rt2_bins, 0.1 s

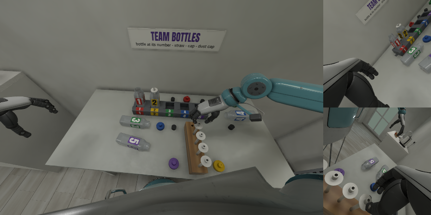R 340 -229 212, 0 1 -100, 26 97 1, 33, tips 15 23 124, 21 71 125, 4 71 125. L 397 373 293, 0 0 -100, -90 43 0, 85, tips 15 3 124, 21 -97 125, 4 -97 125. Base. Camera 127 -13 622, 61 -11 -78, -18 -98 0

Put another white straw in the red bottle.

0 128 128 122 126 126 128 178 128 131 128 128 126 128 128 125 129 128 128 128 128 128 128 31 128 128 128 128 128 128 128 128 128 128 128 128
